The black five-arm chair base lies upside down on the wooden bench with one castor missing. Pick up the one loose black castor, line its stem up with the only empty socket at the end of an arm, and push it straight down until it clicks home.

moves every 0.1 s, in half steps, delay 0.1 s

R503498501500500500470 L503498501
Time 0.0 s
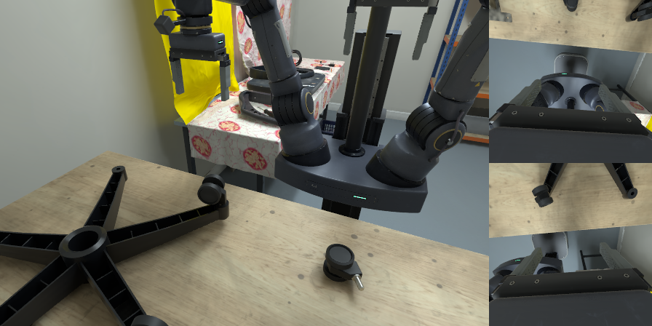C532 R476553409500600500410500543110e509504479 L565529393500600500410500543110e634500415

R514504491502508499500
R532514471506518498500
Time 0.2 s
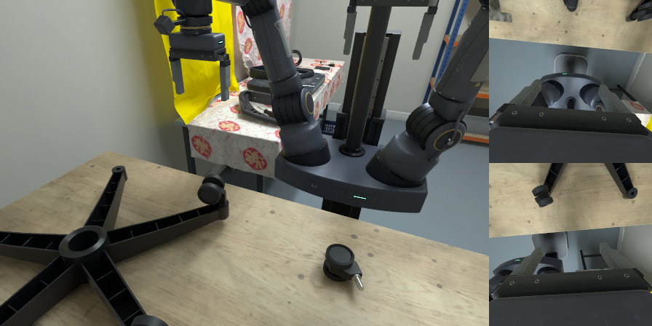C532 R477553408501600501411500546105e509504478 L565529393500600500410500543110e634500415

R552524451509530495500 L503500501
R567530434510540492500
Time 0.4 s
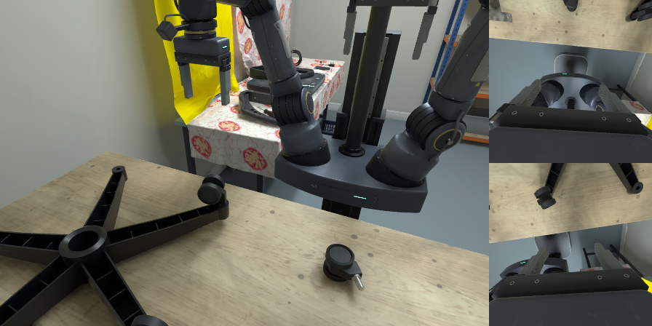C532 R482556403503600504416500555080e508505473 L565529393500600500410500543110e634500415

R575536427510546492500
R576538424509548490500
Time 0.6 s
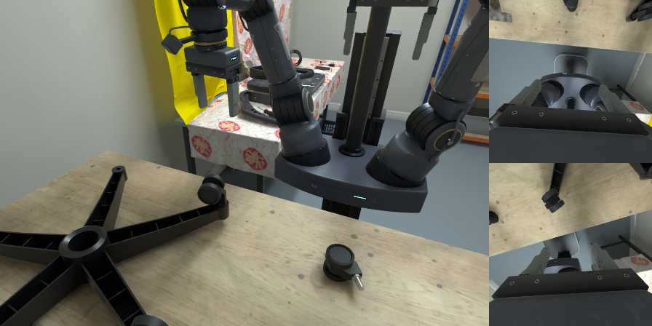C532 R489560395506600507426500568080e506506466 L565529393500600500410500543110e634500415

R578538424508550488500
R576540423508552486500
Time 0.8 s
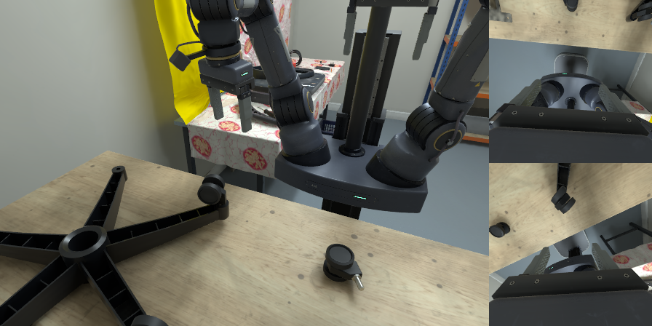C532 R497564386512599509440500580080e506507458 L565529393500600500410500543110e634500415

R574542423508552486500
R574542423505552485500
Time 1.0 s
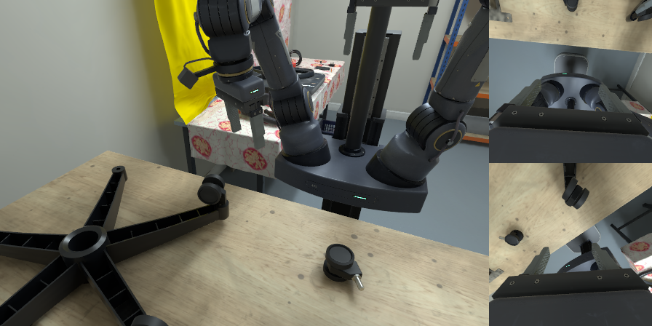C532 R505569377519598509457499590080e506509450 L565529393500600500410500543110e634500415

R573542426503552484500
R571546428503554484500
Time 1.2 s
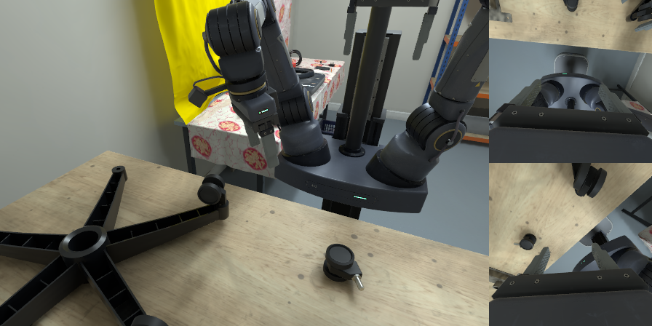C532 R513573369525596507475500597080e507511443 L565529393500600500410500543110e634500415

R568548430502556482500
R561546434500554483500
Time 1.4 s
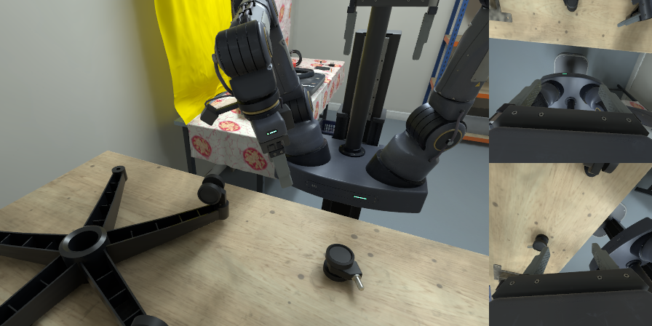C532 R520579362532595502495499600080e508513438 L565529393500600500410500543110e634500415

R556548438496554484500
R554550444494554485500
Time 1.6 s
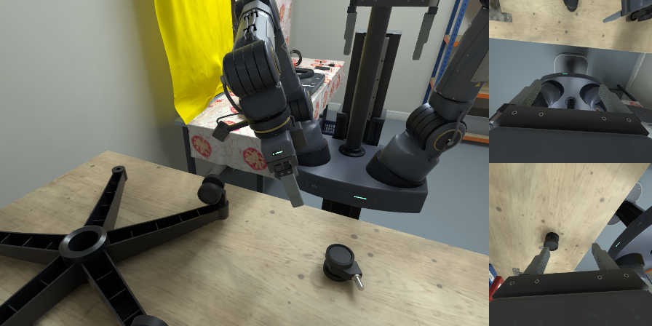C532 R527584354537593495515499599080e509515435 L565529393500600500410500543110e634500415

R546550451494554483500
R541552457492554484500
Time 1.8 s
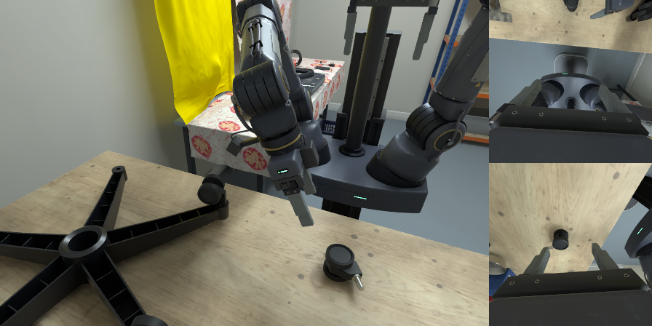C532 R532590349541590485535499594080e510515433 L565529393500600500410500543110e634500415

R532546467493544488500
R524536478495528493500
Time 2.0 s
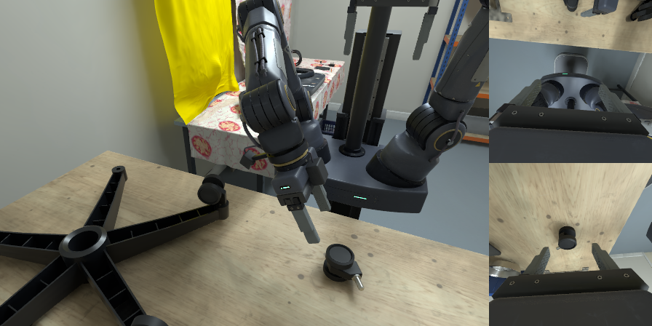C532 R536595345542588476550499586080e510515432 L565529393500600500410500543110e634500415

R511520489497512497500
R504508499497504499500
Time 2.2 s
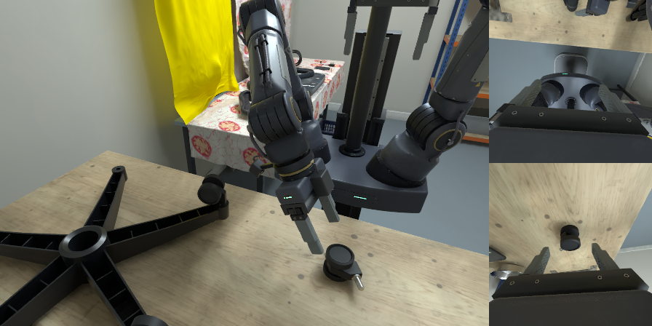C532 R537598343542587473555499584080e511516431 L565529393500600500410500543110e634500415

R501500502
hold
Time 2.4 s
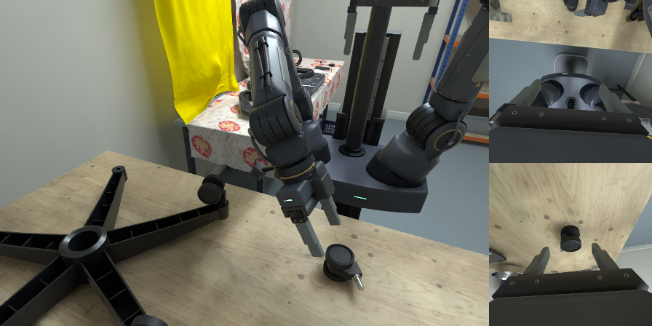C532 R537598343542587473555500583080e511516431 L565529393500600500410500543110e634500415

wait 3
R501498504
hold
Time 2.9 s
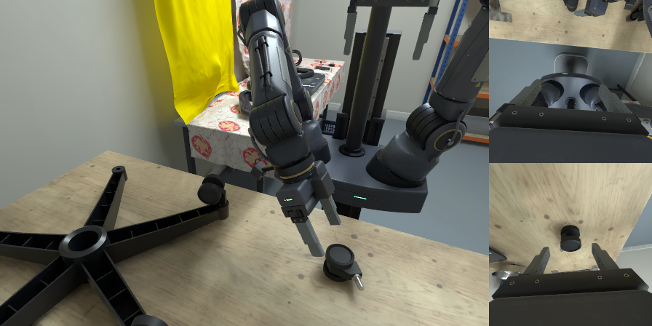C532 R537598343542587473555500584080e511516431 L565529393500600500410500543110e634500415

hold
R503500501
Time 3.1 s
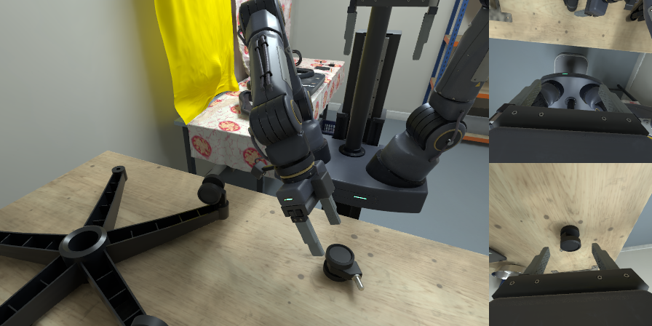C532 R537598343542587473555500584080e511516431 L565529393500600500410500543110e634500415

R507514497
R516530492
